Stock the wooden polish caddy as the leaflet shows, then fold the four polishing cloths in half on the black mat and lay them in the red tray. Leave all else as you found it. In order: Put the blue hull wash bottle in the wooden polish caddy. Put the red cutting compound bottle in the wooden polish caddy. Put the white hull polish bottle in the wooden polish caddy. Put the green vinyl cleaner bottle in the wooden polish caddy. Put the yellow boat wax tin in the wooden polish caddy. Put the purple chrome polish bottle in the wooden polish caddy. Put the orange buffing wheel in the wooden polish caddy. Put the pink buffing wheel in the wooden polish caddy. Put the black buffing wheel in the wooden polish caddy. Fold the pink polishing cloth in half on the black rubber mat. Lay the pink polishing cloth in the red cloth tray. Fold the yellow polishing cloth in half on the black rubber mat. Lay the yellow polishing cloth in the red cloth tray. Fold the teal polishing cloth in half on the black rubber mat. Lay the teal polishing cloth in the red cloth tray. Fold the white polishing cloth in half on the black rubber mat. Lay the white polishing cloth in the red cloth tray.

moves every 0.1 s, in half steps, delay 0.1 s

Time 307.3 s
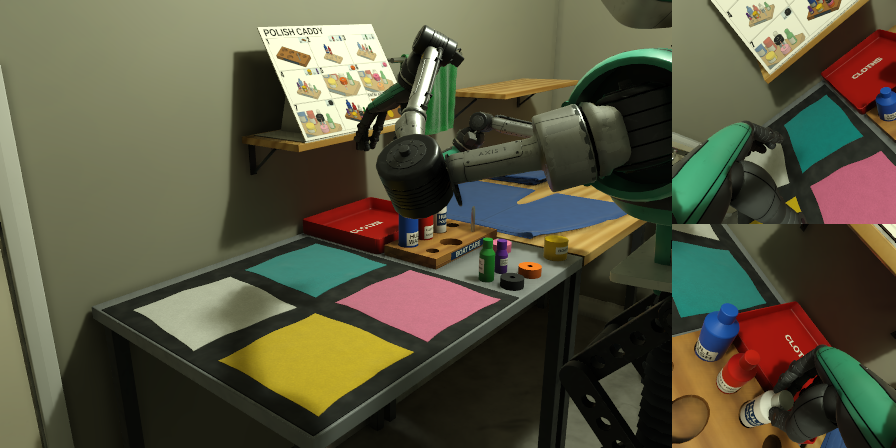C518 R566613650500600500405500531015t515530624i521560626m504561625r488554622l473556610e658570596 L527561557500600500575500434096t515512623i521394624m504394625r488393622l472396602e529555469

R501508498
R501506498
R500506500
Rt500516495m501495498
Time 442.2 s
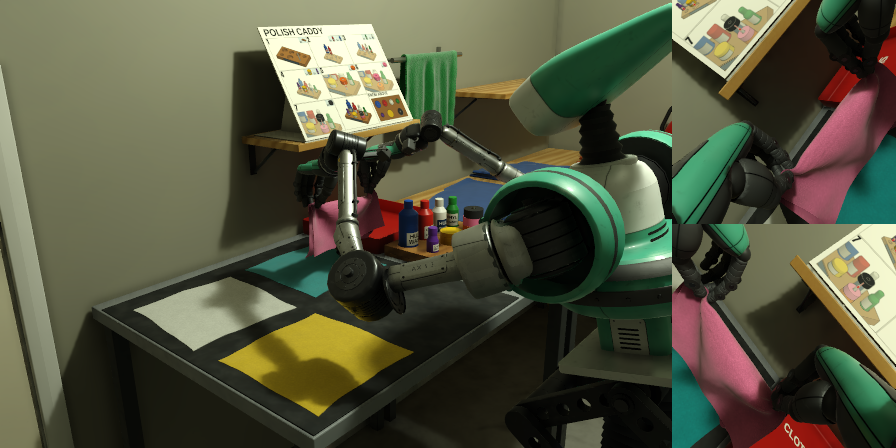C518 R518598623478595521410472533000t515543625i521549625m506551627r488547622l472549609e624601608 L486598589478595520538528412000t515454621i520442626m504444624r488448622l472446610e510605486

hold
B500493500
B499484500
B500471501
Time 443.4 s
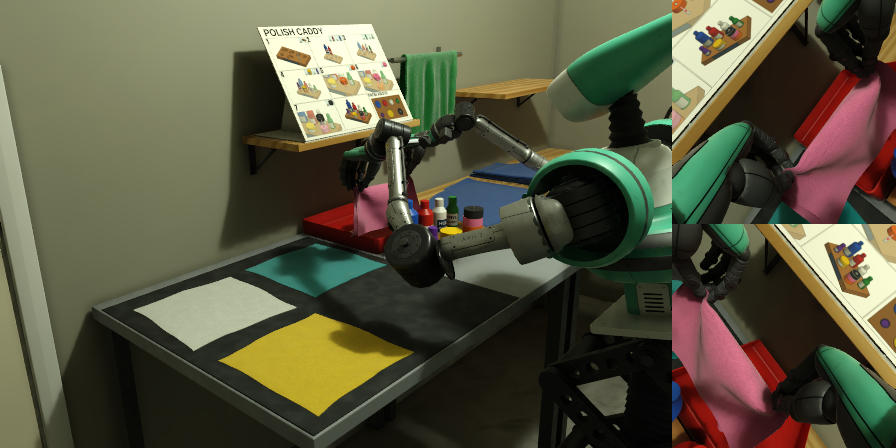C518 R546598657478595521410472533000t515543625i521549625m506551627r488547622l472549609e652601642 L514598622478595521538528412000t515454621i520442626m504444624r488448622l472446610e538605520

B500455501
B500464501
B500474500
B500486499
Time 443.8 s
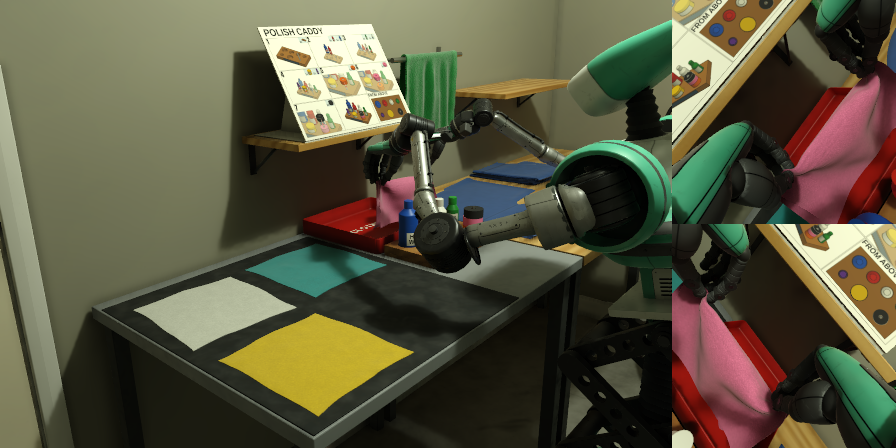C518 R561598673478595520410472533000t515543625i521549625m506551627r488547622l472549609e667601658 L529598638477595520539528412000t515454621i520442626m504444624r488448622l472446610e553605536

hold
hold
hold
hold
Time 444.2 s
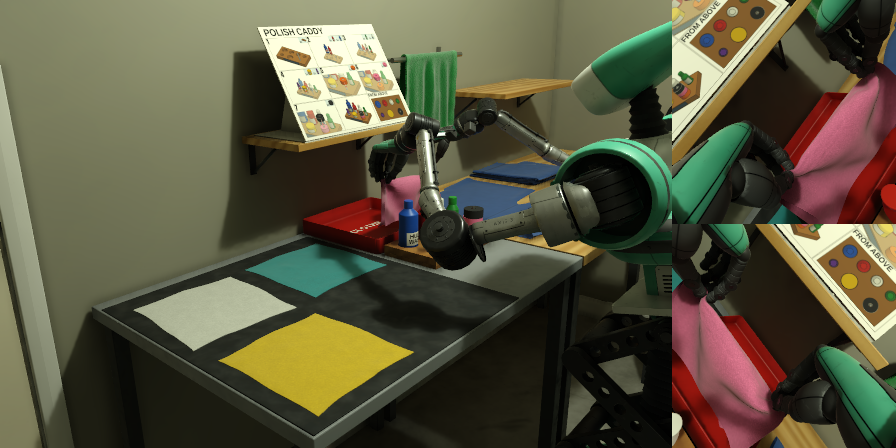C518 R562598674478595521410472533000t515543625i521549625m506551627r488547622l472549609e668601659 L530598639478595521539528412000t515454621i520442626m504444624r488448622l472446610e554605537

hold
hold
hold
hold
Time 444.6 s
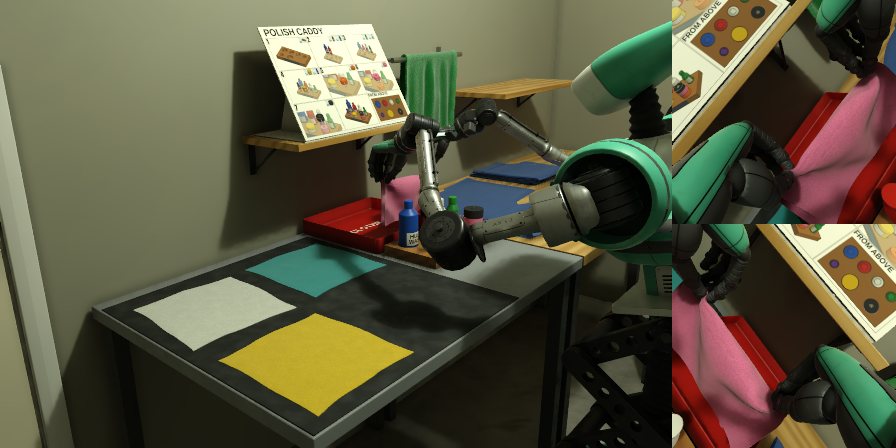C518 R562598674478595521410472533000t515543625i521549625m506551627r488547622l472549609e668601659 L530598640478595521538528412000t515454621i520442626m504444624r488448622l472446610e554605537

R499502501 L499502501
R497504503 L497504503
R494510505 L493510507
R490514510 L490514510
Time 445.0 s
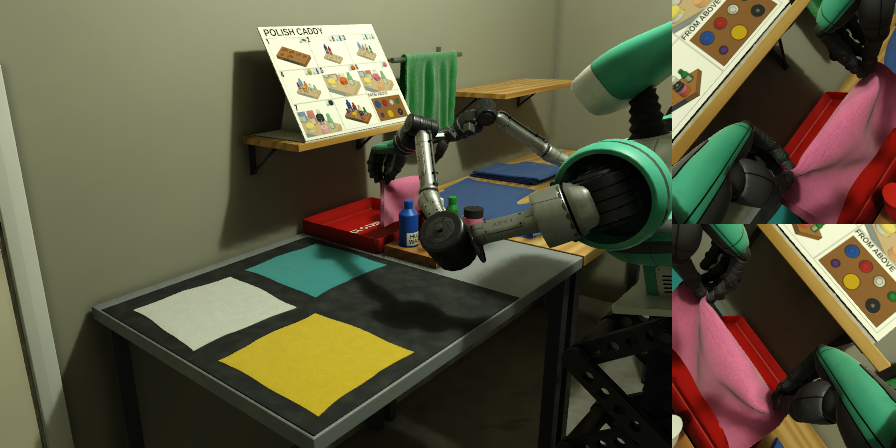C518 R561599674478595521410472533000t515543625i521549625m506551627r488547622l472549609e668602659 L529599640478595521538528412000t515454621i520442626m504444624r488448622l472446610e554605537

R487518512 L487518512
R487518515499500499500 L485518514499500499500
R488520514 L485520514
R487522512 L488520514
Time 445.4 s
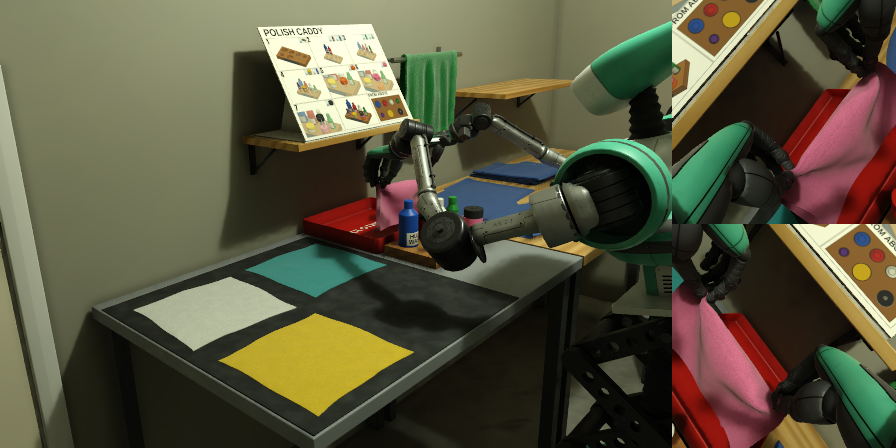C518 R559603677478596520410473533000t515543625i521549625m506551627r488547622l472549609e666602658 L526603643478596520539527412000t515454621i520442626m504444624r488448622l472446610e555605539

R488524511 L490524510501498499500
R491524508500500500500 L491524508
R493526507499500499500 L491524508500500500500
R493526507 L493526507
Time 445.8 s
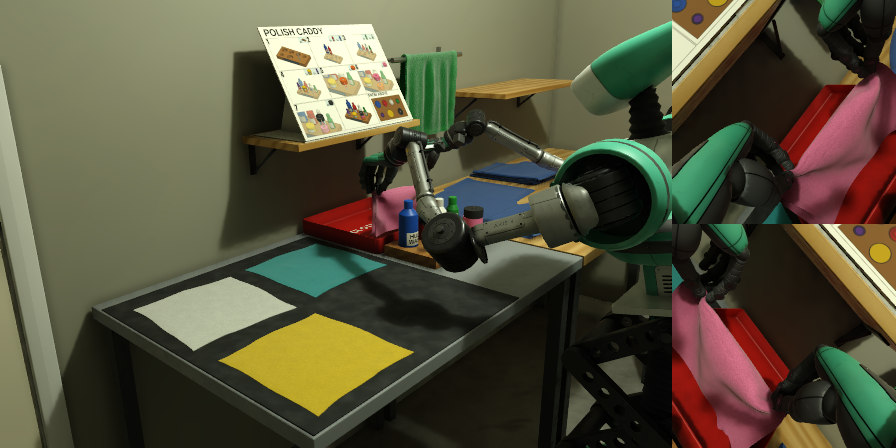C518 R557608679479596520410473533000t515543625i521549625m506551627r488547622l472549609e666604657 L524608645479596520540527412000t515454621i520442626m504444624r488448622l472446610e555607539

R491526508 L491526508499500499500
R490526510500500500500 L490526510
R485526514 L487526512
R482528516 L482530516
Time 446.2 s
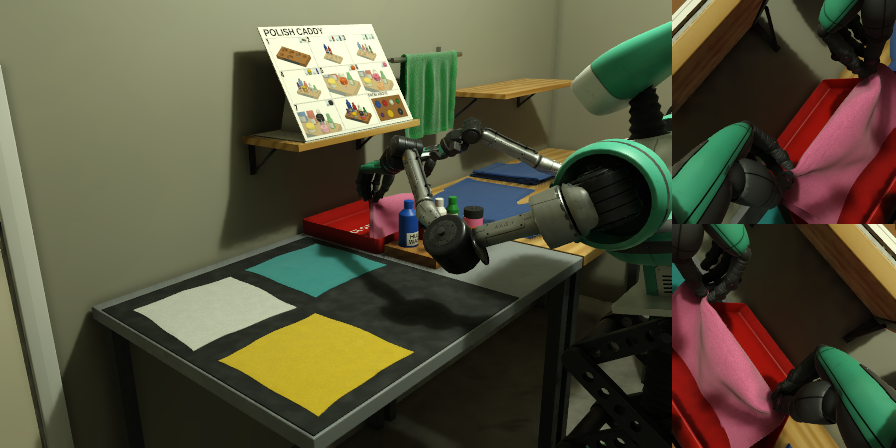C518 R554614681480596519409474534000t515543625i521549625m506551627r488547622l472549609e664605656 L522614647480596519539526412000t515454621i520442626m504444624r488448622l472446610e557608541

R481530518 L480530519
R480530519500500500500 L478530520
R478530520 L479528522
R478530520 L478528520
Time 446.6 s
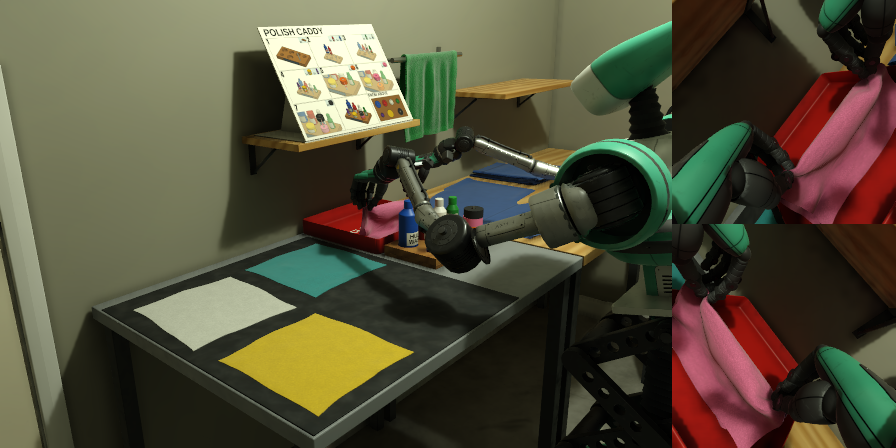C518 R550621686480596519409474533000t515543625i521549625m506551627r488547622l472549609e661606654 L517621651480596519539526412000t515454621i520442626m504444624r488448622l472446610e558608544

R477528519 L480528519
R480526519 L480528519
R481524518 L481524518
R482522516 L482520516
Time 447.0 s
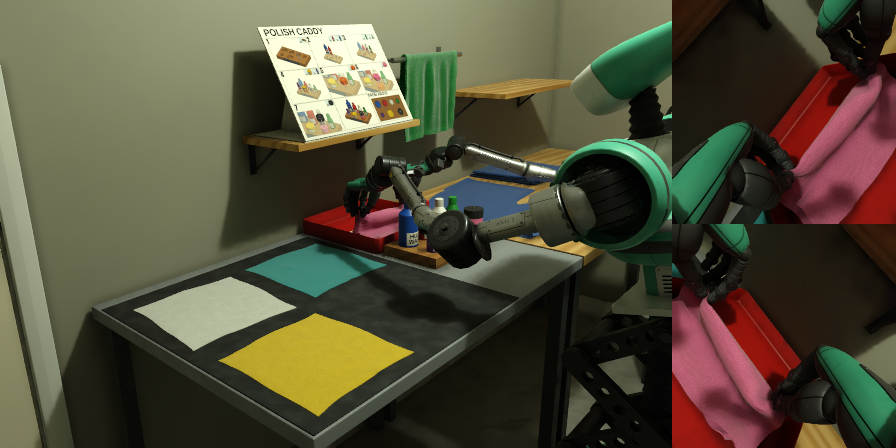C518 R546626689480596519409474533000t515543625i521549625m506551627r488547622l472549609e657605652 L513627655480596519539526412000t515454621i520442626m504444624r488448622l472446610e560607547

R482520516 L482518516
R484518515 L482520516
R484518515 L484518515
R484518515 L484518515
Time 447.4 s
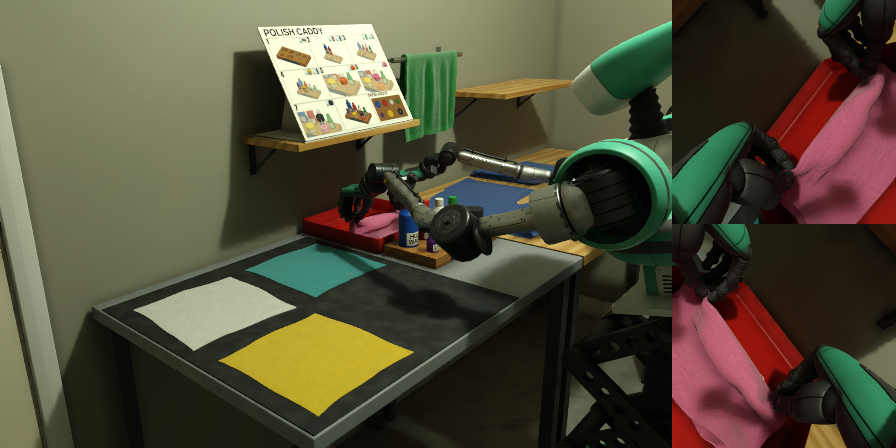C518 R542631693480596519409474533000t515543625i521549625m506551627r488547622l472549609e653604650 L510631659480596519539526412000t515454621i520442626m504444624r488448622l472446610e562605552

R484518515 L484518515
R484518515 L484516515
R485514514 L485514514
R488514511 L485512511
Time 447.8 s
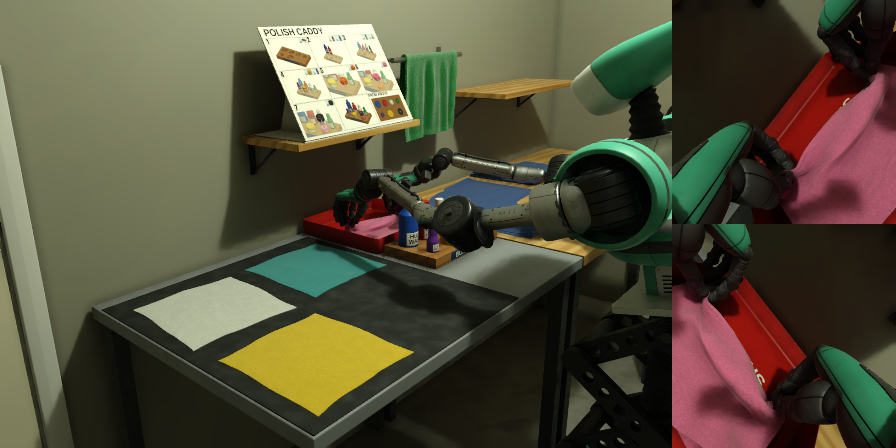C518 R538636697480596519409474533000t515543625i521549625m506551627r488547622l472549609e646600646 L506636662480596519539526412000t515454621i520442626m504444624r488448622l472446610e565601558

R491508508 L491508508
R494506505 L496506504
hold
hold
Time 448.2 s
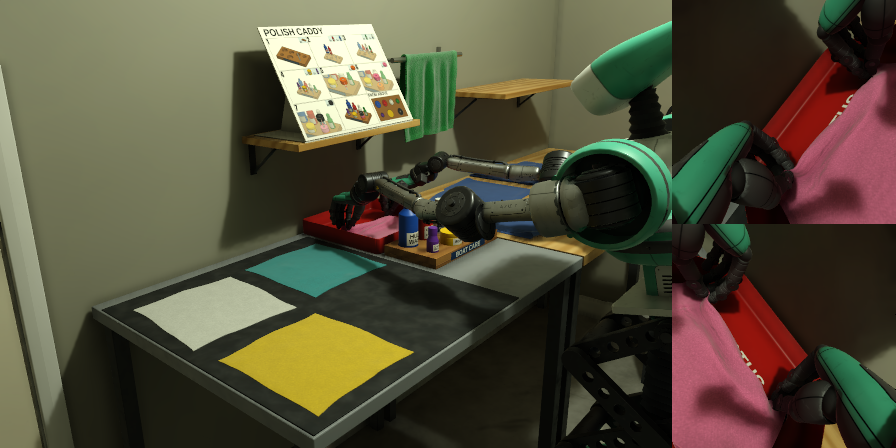C518 R536638698480596519409474533000t515543625i521549625m506551627r488547622l472549609e643598644 L504638664480596519539526412000t516454621i520442625m504444624r488448622l472446610e566598561

L500500500
hold
hold
hold
R501500501
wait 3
Rt503528487i498485493m499490494r500501500l500501500 Lt502485494i500514495m500504499
Rt502516494i500495498m499495496r500504500l500504500 Lt502488495i500513496m500503499
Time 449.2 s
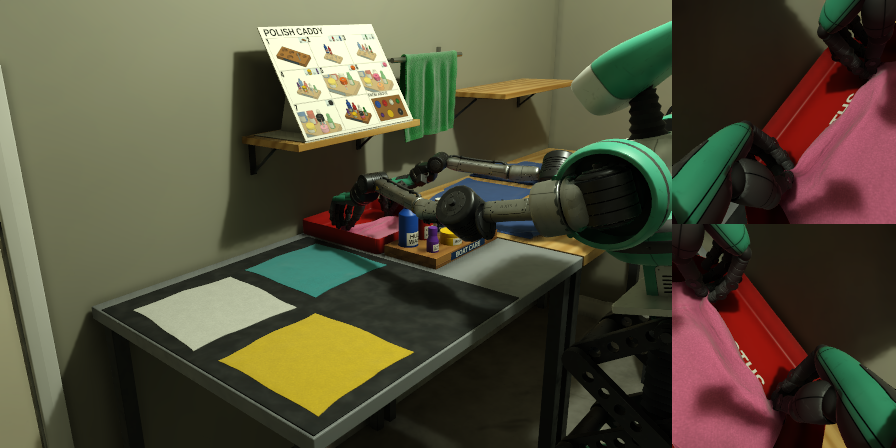C518 R536638698480596519409474533000t515543625i522549625m505551627r488547622l472549609e643598644 L504638664480596519539526412000t516454621i521442626m504444624r488448622l472446610e566598561

Rt501500498i500504500m499502498r500507500l500507500 Lt501490496i500512496r500501500
Rt501494500i499507501m500503499r500507500 L499498501t501492497i499511497
R500500500t500493500i499507501m500503499r500506500l500505500 Lt500495498i499509497m500502499l500501500
Rt500493500i499504500m500502499r500503500l500503500 L501498501t500496499i499508498m500501500
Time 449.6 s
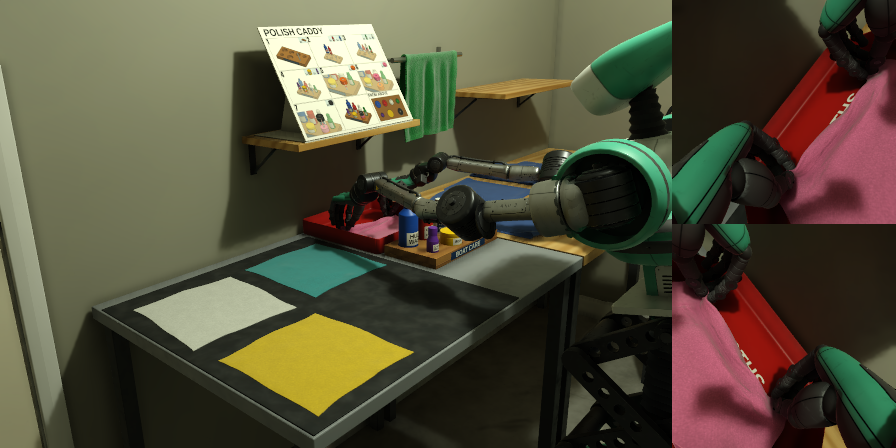C518 R536638699480596519409474533000t515540624i522555626m504555626r488555621l472556609e643598644 L504638664480596519539526412000t516455622i522443626m504445624r488448622l472447610e566598562

Ri499501499 Lt500497499i499507498
Rt500499500m499500500 Lt500498500i499506498
Rt500499500i500501500m500501500r500502500l500503500 Lt500499500i499505498l500499500
R500498500 Lt500502500i499503498m500499500r499497500l500497500
Lt500506501i500500499m500498500r500495500l500495500
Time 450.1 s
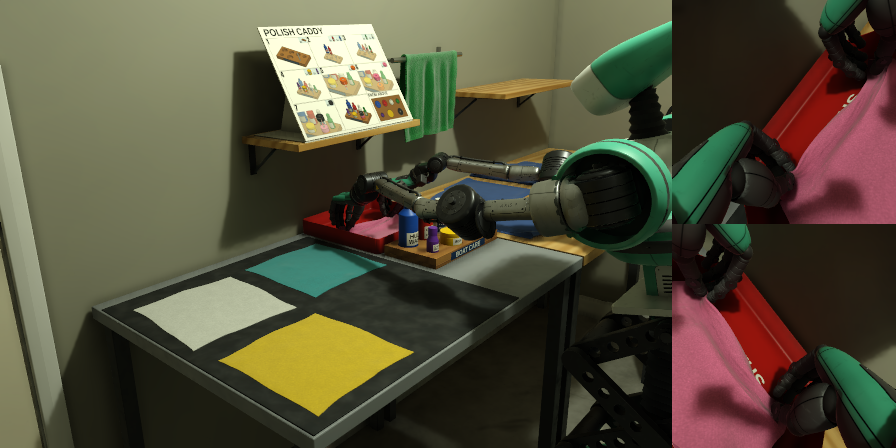C518 R536638699480596519409474533005t515537624i521556625m504556625r488556621l472558609e643598644 L504638664480596519539526412000t515457623i521444626m504445625r488449622l472447610e566598562

Rm500501500 L500498500t500507502i500499500m500498501r500494500l500495500
R500498500t500498500i500503500m500503500r500502500l500502500 Lt500508502i500496501m500496501r500494500l500494500
L501496501t500505501l500495500
R499498499i500502500r500502500 Lt500502500i500498500m500498500
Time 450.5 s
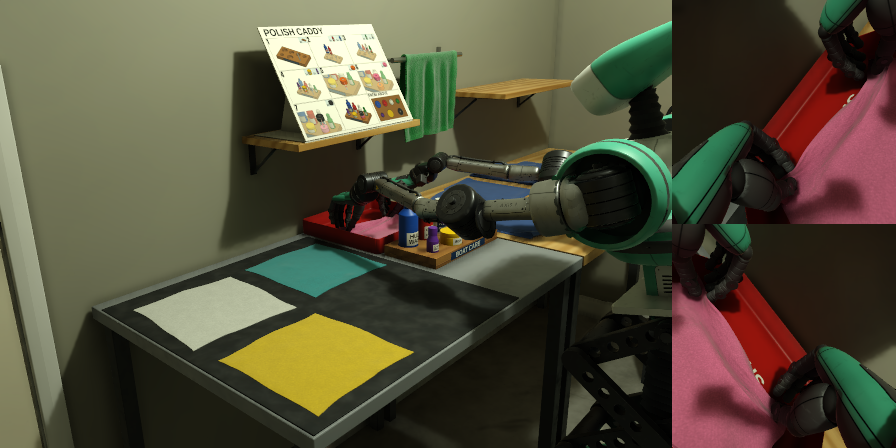C518 R536638699480596519409474533008t515535624i521558625m504559625r488559621l472561609e643598644 L504638664480596519539526412009t515465625i521442626m504441625r488442622l472440610e566598562

R499498499
hold
hold
R500498500t500498500i500502500m500502500r500502500l500502500 Lt500502500i500498500m500498500r500498500l500498500
L500498500
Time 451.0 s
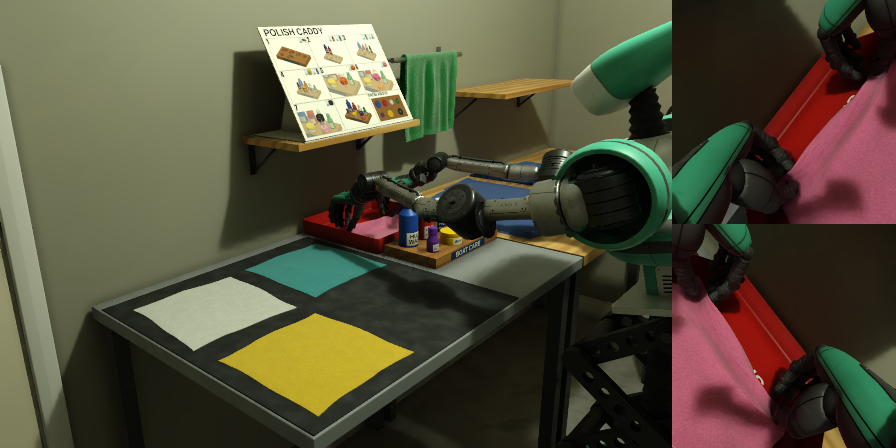C518 R536638699480596519409474533011t515534624i521560625m504560625r488560622l472562609e643597644 L504637664480596519539526412011t515466625i521441625m504440625r487440622l472438610e566597562

Li500498500r500498500
hold
Rt500497500i500502500m500502500r500502500l501503500 L501498501t500503500i500497500m500498500r500497500l500498500
R500498500
Rr500502500
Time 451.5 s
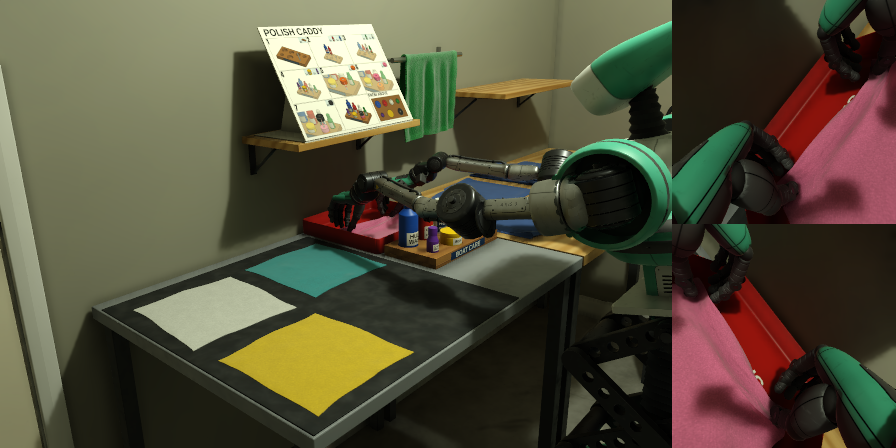C518 R536637699480596519409474533015t515532624i521562625m504562625r488562622l472564609e643597644 L504637664480596519539526412015t515468625i521438625m504438625r487438622l472436610e566597562

L500498500
R500496497t500498500i500502500m500502500r500502500l500501500 L501494499t500502500i500499500m500498500r500499500l500498500
R502490496 L503490497
R506484495t500498500i500503500m500503500r500502500l500502500 L506486495t500502500i500498500m500497500r500498500l500497500
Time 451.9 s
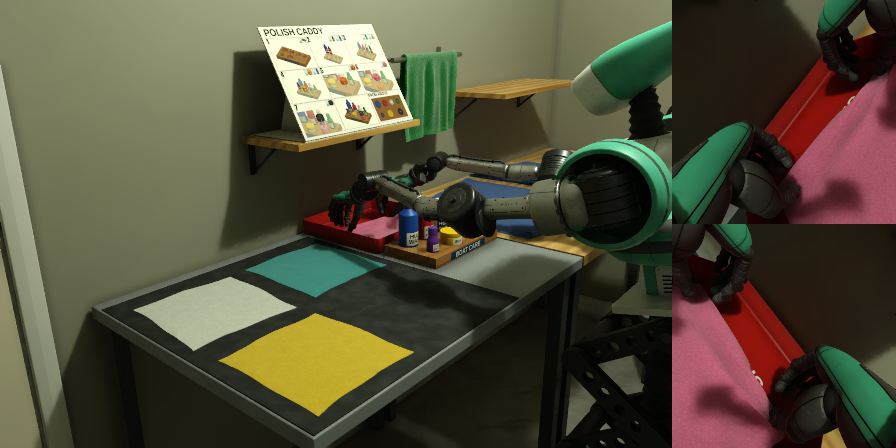C518 R536637698480596519409474533020t515529624i521564625m504564625r488565622l473567609e643597644 L504636665480596519539526412021t515471625i521436625m504436625r487435622l472433610e566597562

R510478493 L509480492
R512474492t501498500i500502500m500502500r500502500l500502500 L510474490t501502500i500498500m500498500r500498500l500498500
R512474489l500502500 L512474489
R510478490t500498500i500501500m500501500r500502500 L512476492i500498500m500499500r500498500l500499500
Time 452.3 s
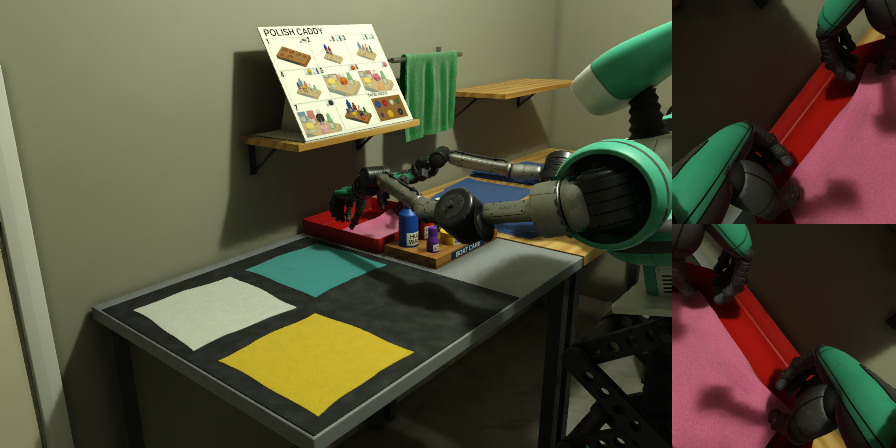C518 R538632697480596519409474533025t515527624i521567625m504567625r487567622l473569609e647599647 L506632663480596519539526412025t515473625i521434625m504433625r487433622l472431610e564600558

R507482493 L507482493t500501500
R504488496 L504488496
hold
hold
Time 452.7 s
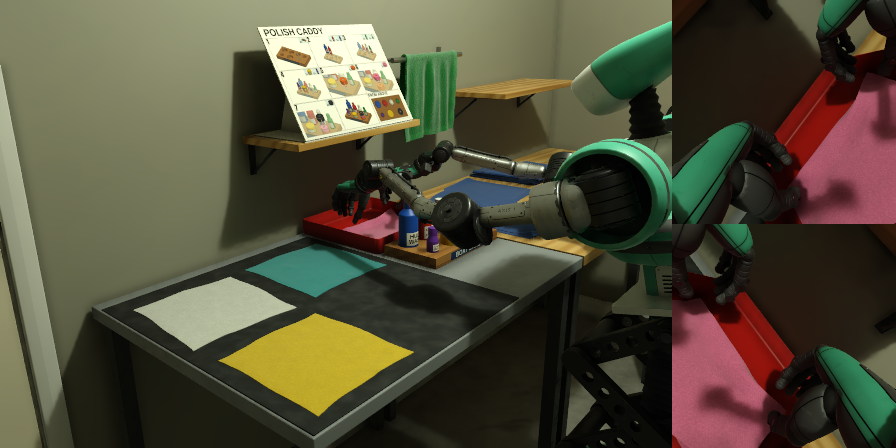C518 R539629696480596519409474533027t515526624i521567625m504568625r487568622l473570609e648600648 L507629662480596519539526412027t515474625i521432625m504433625r487431622l472430610e563601556

hold
R506492495i500501500l500501500 L506492495m500499500l500499500
R512484489t500499500m500501500r500501500l500502500 L513484488499500499500t500501500i500499500m500498500r500499500l500498500
R520472481499502499500i500501500e526504519 L522474480
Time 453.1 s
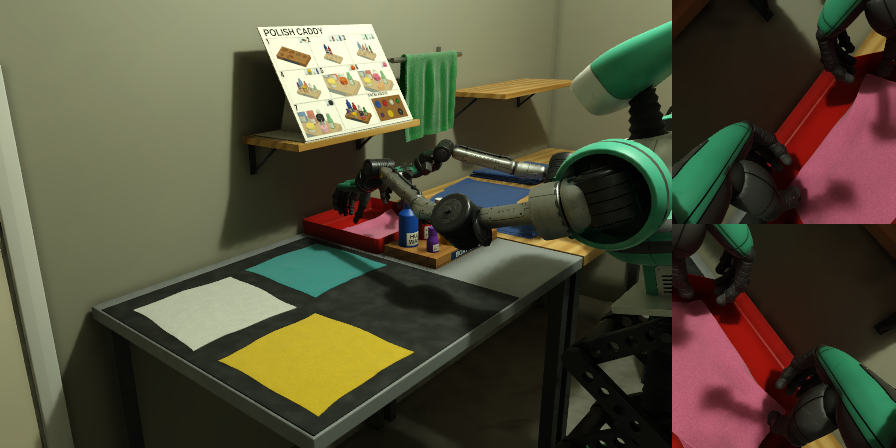C518 R540628695480596519409474533027t515526624i521568625m504568625r487569622l473571609e650601649 L508627661480596519540525412028t515474625i521432625m504432625r487431622l472429610e562602555

R529462473t500498500i500502500m500502500r500502500l500502500e535504522 L529462473t500502500i500498500m500498500r500498500l500498500e481510465
R539450466m500502500 L538452465499498499500t500502500
R547442459499500499500t500498500i500502500m500502500r500502500l500502500 L544444459t500502500i500498500r500498500l500498500
R548440458497502497500 L547442454497498497500t500502500m500499500
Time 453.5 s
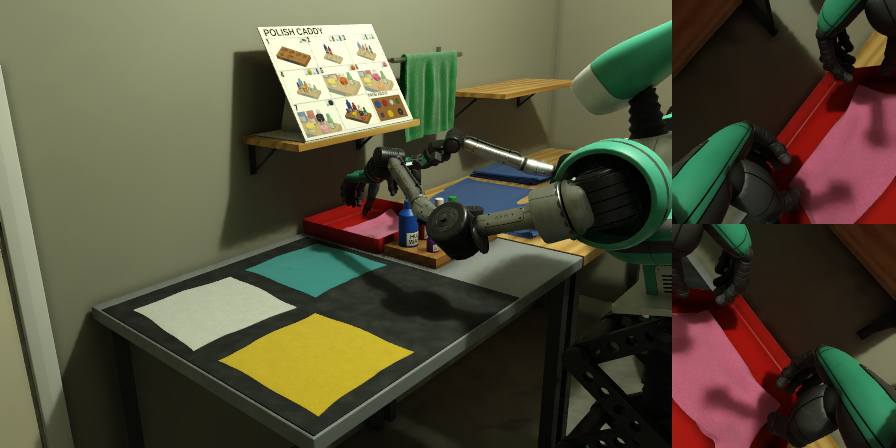C518 R547618688480596519410475534031t515524624i521570625m504570625r487571622l473573609e658602654 L516618654480596518541525412032t515476625i521430625m504430626r487429622l472427610e558604547

R548440458494502497500t500498500i500501500m500501500 L544440453496498496500
R548440461494502497500m500501500r500501500 L543440455496498496500
R549442462496502496500 L541442453496498496500
R545446466496502496500 L537446457497500494500
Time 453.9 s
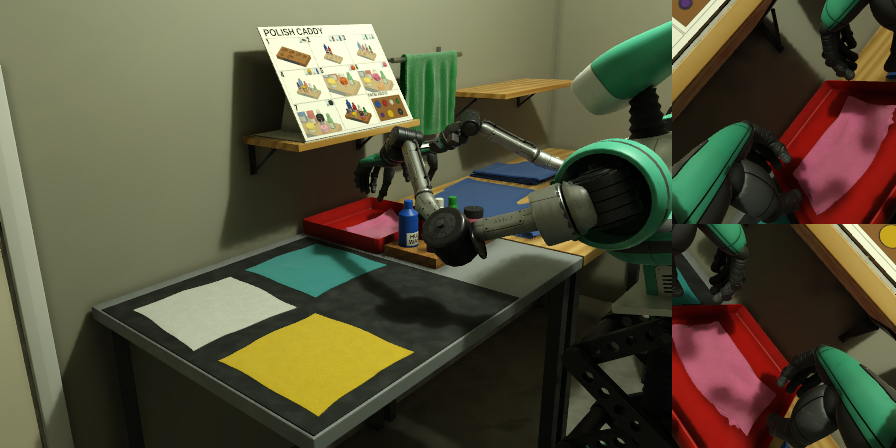C518 R558606679482597517410477537034t515522624i521571626m504571625r487572622l473574609e664601657 L525606644482597516543522412034t515477625i521429625m504429626r487428622l472426610e555604541

R538454473496502496500 L528454463497500494500
R527468483496500496500 L519468474496500496500
R517480489 L512480483
R509490495 L507490493
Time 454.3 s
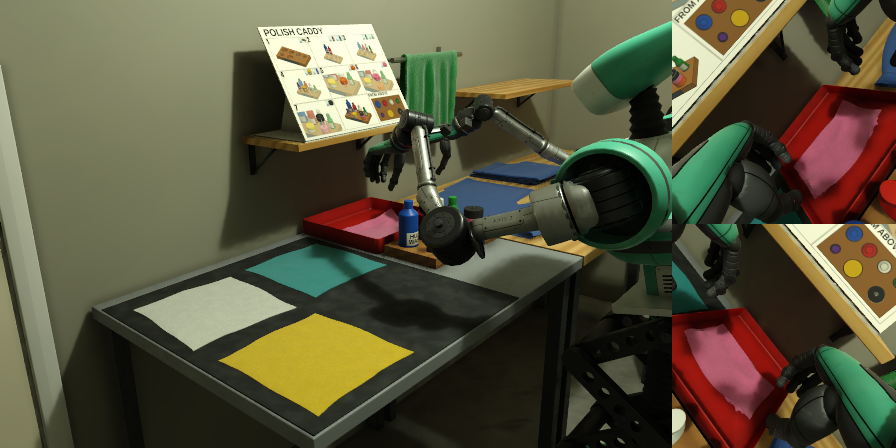C518 R564598674485598514409480538034t515522624i521571626m504571625r487572622l473574609e666600659 L530598638485598514543520412034t515478625i521429625m504429626r487428622l472426610e554603539

hold
hold
hold
B500501500
B499505500
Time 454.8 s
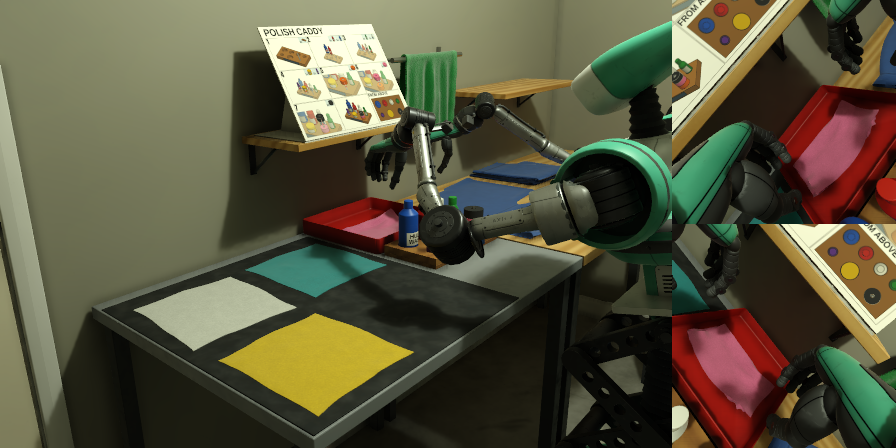C518 R564598674485598514409481538034t515522624i521571626m504571625r487572622l473574609e666599659 L530598638485598514543519412034t515478625i521429625m504429626r487428622l472426610e554602539

B497510500
B496516500
B495521500
B494526500
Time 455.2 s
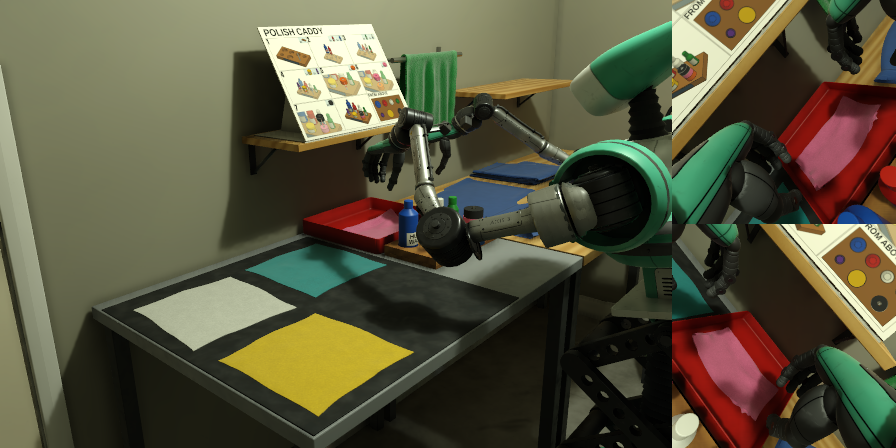C518 R561598669485598514409480538034t515522624i521571626m504571625r487572622l473574609e663599653 L527598632485598514543519412034t515478625i521429625m504429626r487428622l472426610e551602534

B492531499
B491535499
B490540500
B490544500
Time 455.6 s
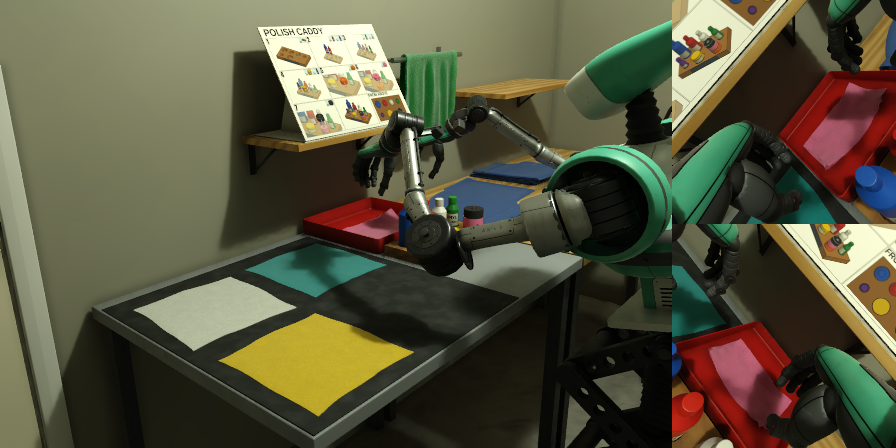C518 R554598656485598514409480538034t515522624i521571626m504571625r487572622l473574609e656599640 L520598619485598514543519412034t515478625i521429625m504429626r487428622l472426610e543602520

B489548500
B488551500
B486554500
B486556499
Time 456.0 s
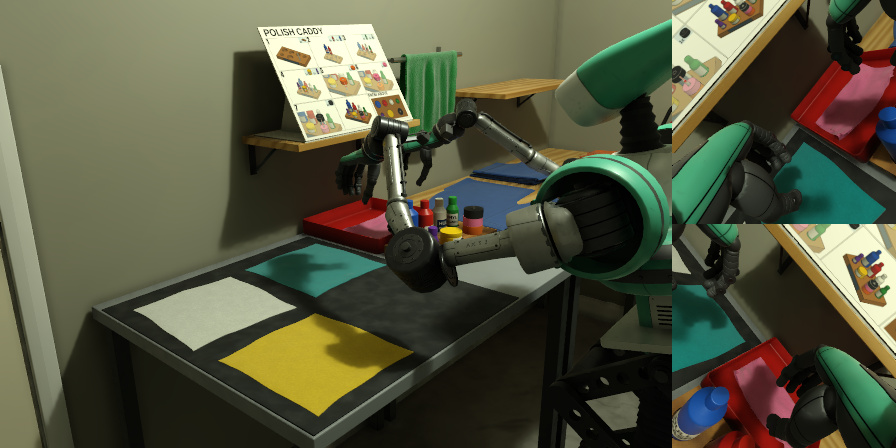C518 R543598636485598514409481538034t515522624i521571626m504571625r487572622l473574609e645599620 L509598600485598514543519412034t515478625i521429625m504429626r487428622l472426610e532602501

B486558499
B485560500
B485562500
B485563500
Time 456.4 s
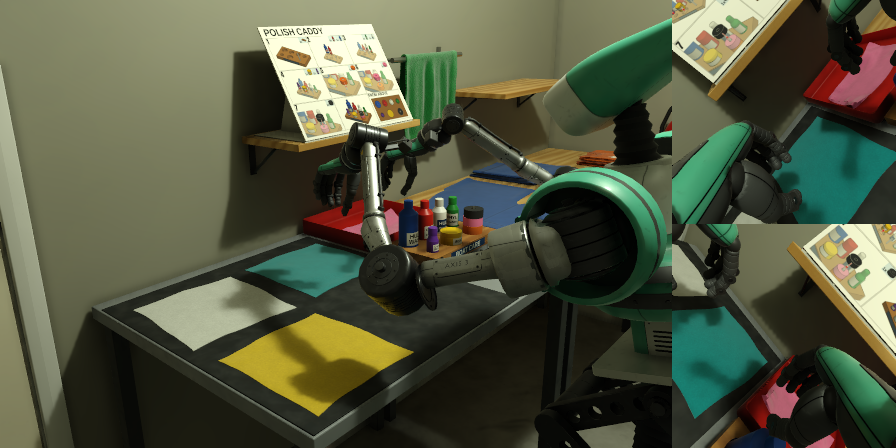C518 R530598613485598514410481538034t515522624i521571626m504571625r487572622l473574609e632599597 L496598577485598514543519412034t515478625i521429625m504429626r487428622l472426610e519602478

B485563499
B484563499
B485562499
B485561500
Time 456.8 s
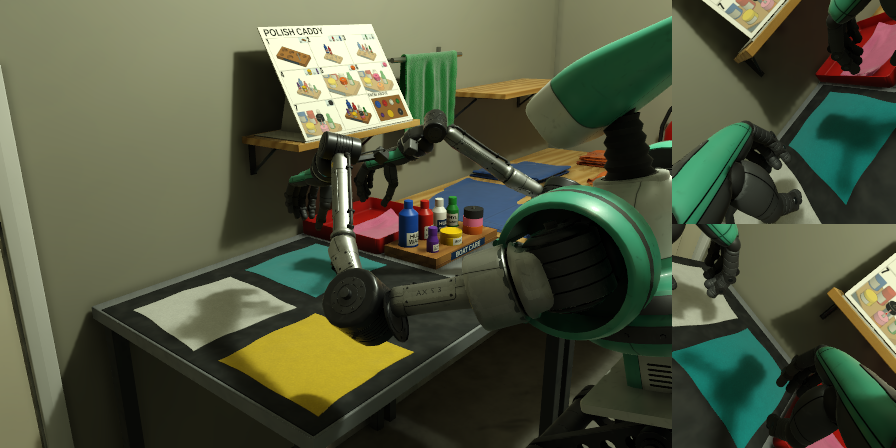C518 R517598589485598514410481538034t515522624i521571626m504571625r487572622l473574609e619599573 L482598553485598514543519412034t515478625i521429625m504429626r487428622l472426610e505602454

B486559500
B486557500
B487555500
B487552500
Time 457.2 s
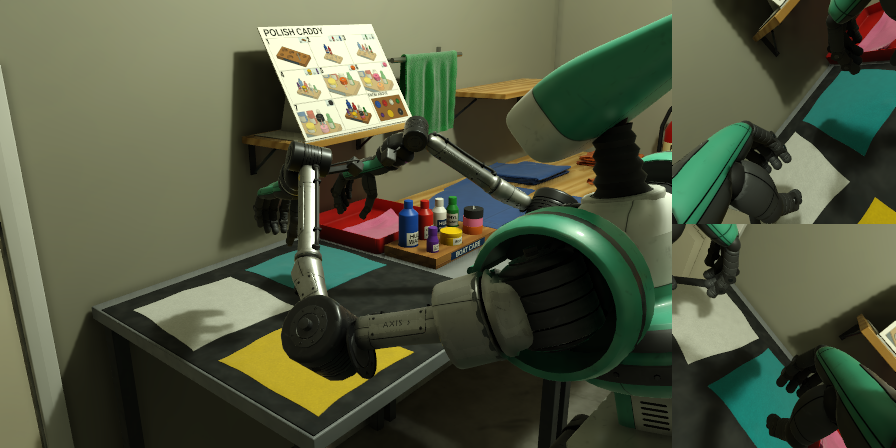C518 R504598567485598514410481538034t515522624i521571626m504571625r487572622l473574609e606599551 L470598530485598514543519412034t515478625i521429625m504429626r487428622l472426610e493602432

B488549499
B489545499
B490541500
B491537500
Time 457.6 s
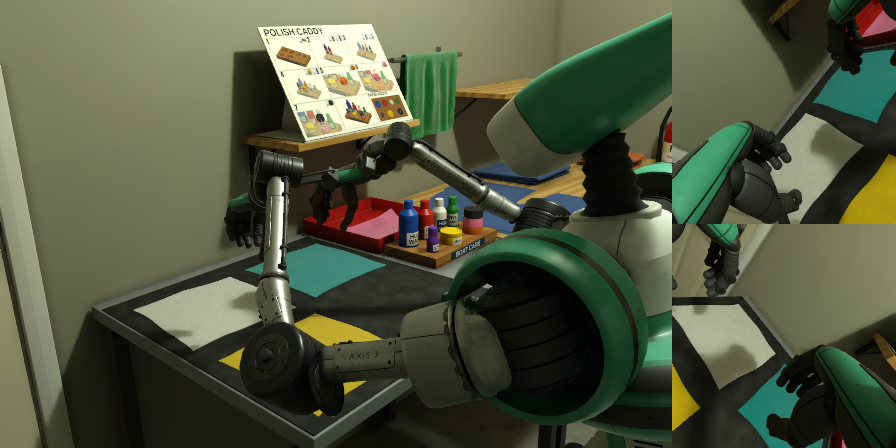C518 R494598549485598514410481538034t515522624i521571626m504571625r487572622l473574609e596599533 L460598513485598514543519412034t515478625i521429625m504429626r487428622l472426610e483602414

B492532500
B493528500
B494523500
B496517500
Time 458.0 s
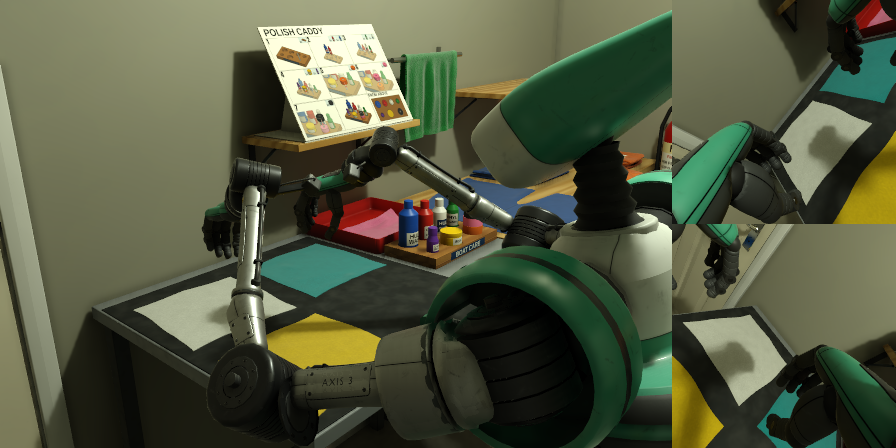C518 R488598538485598514410481538034t515522624i521571626m504571625r487572622l473574609e590599522 L453598502485598514543519412034t515478625i521429625m504429626r487428622l472426610e477602403

B497512500
B499507500
R501500501
hold
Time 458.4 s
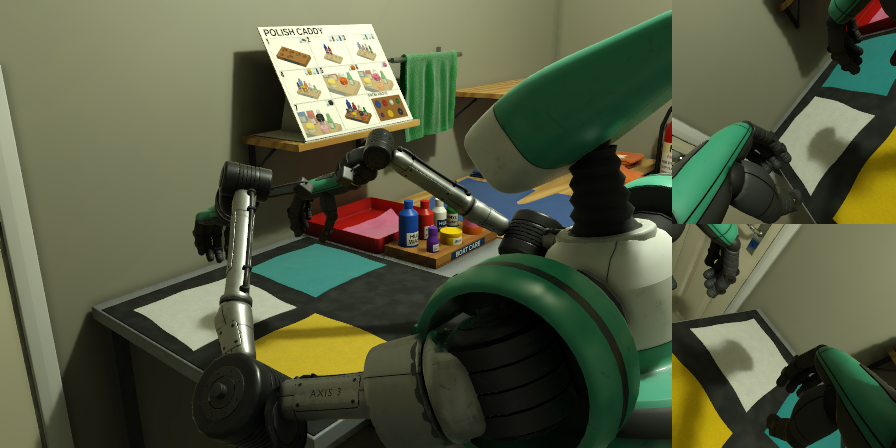C518 R486598535485598514410481538034t515522624i521571626m504571625r487572622l473574609e588599519 L452598499485598514543519412034t515478625i521429625m504429626r487428622l472426610e475602400

hold
hold
hold
hold
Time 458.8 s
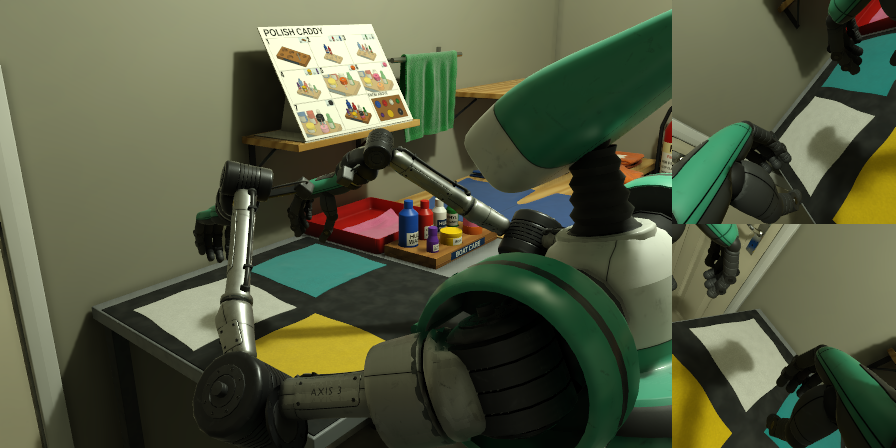C518 R486598535485598514410481538034t515522624i521571626m504571625r487572622l473574609e588599519 L452598499485598514543519412034t515478625i521429625m504429626r487428622l472426610e475602401

hold
hold
R510506490499500499500 L510508490499500499500
R522518479 L520518478
R539534466496500496500 L536532460496498496500
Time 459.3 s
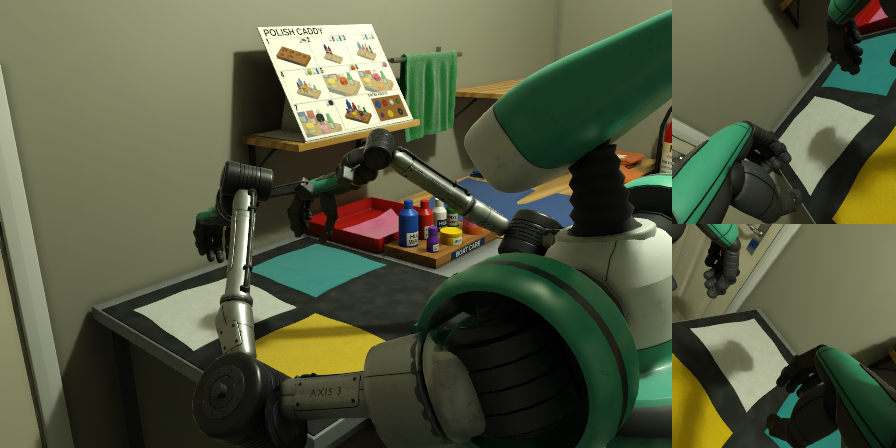C518 R487599534485598514410481538034t515522624i521571626m504571625r487572622l473574609e590601519 L453599498486598514543518412034t515478625i521429625m504429626r487428622l472426610e475604399

R554546452493502493500 L550544445495498494500
R562552444493502493500 L560554435493498493500
R567556440493502493500 L563558432492496491500
R568558438492502491500 L564558431490496490500
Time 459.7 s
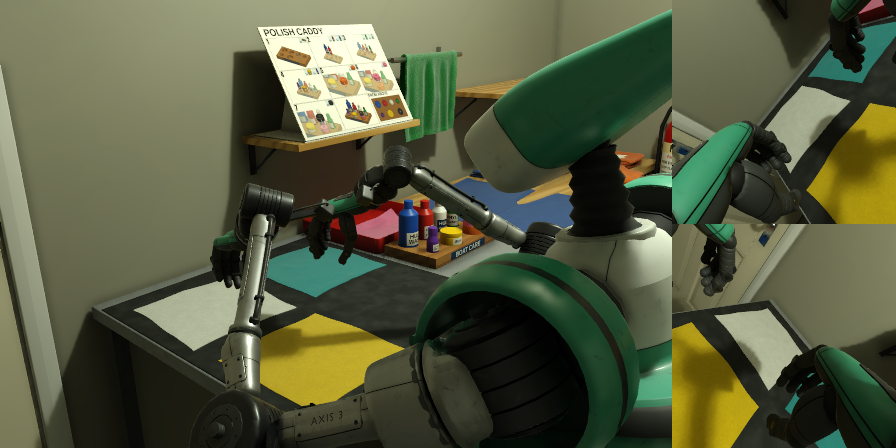C518 R499609523489599510409486540034t515522624i521571626m504571625r487572622l473574609e601609519 L464609486489599510545514412034t515478625i521429625m504429626r487428622l472426610e476613388

R568558438490500490500 L564558431490498490500
R568558438490500490500 L564558431492498491500
R565558441492502491500e560520493 L563558432492496491500
R558556448493502493500 L557556441493498493500
